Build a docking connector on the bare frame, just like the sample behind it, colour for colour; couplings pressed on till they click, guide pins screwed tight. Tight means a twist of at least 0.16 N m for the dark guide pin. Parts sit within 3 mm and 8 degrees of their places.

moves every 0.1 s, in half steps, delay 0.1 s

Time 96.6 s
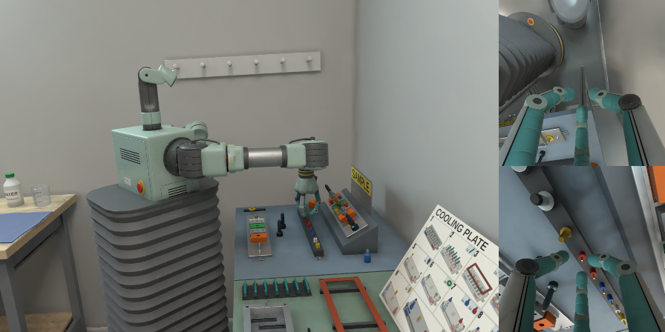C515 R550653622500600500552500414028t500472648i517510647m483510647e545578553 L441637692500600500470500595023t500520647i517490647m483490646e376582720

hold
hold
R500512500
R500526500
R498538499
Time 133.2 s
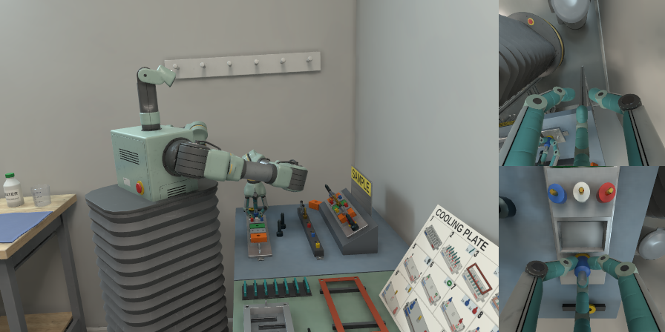C515 R500663646501600501413500549013t500486645i513510645m488508644e532605584 L440637692500600500470500595023t500520647i517490647m483490646e376582720

R500490496
hold
hold
hold
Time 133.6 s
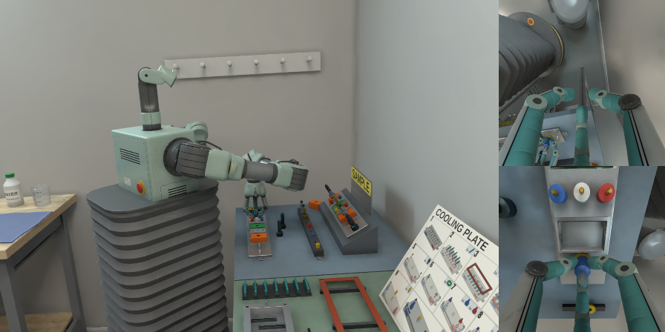C515 R500662646500600500413500549014t500485645i513510645m488508645e532604584 L441637692500600500470500595023t500520647i517490647m483490646e376582720

R500494496500500500500t500522487i474483480m526484480 Lt500502500i502499500m498499500
Rt500508496i490494495m510494495
Rt500499500i501500500m499500500 Lm498499500
R500494496t500498500i501501500m499501500 L503500495
R499484497t500497500i502501500m498501500 L521508491500504500500
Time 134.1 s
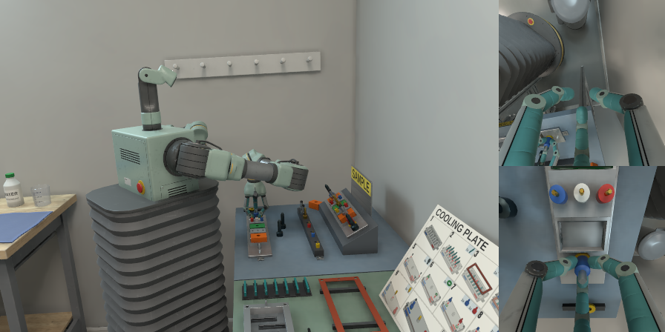C515 R500662646500600500413500549017t500484646i514510646m487509645e533604584 L441637692500600500470500595027t500522647i518489647m482490646e376582720

R499470497i502501499 L547520485500508500500
R499450497 L584536476500514500500
R502438497m500500499 L613548470500518500500
R514432487m499501499 L633558463500522500500
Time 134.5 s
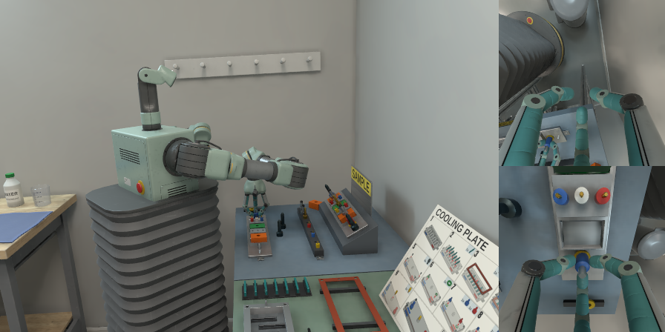C515 R500659646500600500413500549022t500481646i516512645m484510646e533602584 L446639691500600500473500596027t500522647i519489647m481489646e382584720

R532430476t500498500i502500501m497501500 L642564460501522498500
R561434456t500497500m497501501 L647566459501522498500
R587440439t500497501i502500502m497501502 L647566459501524498500
R611448425i502500501 L643564459501524498500
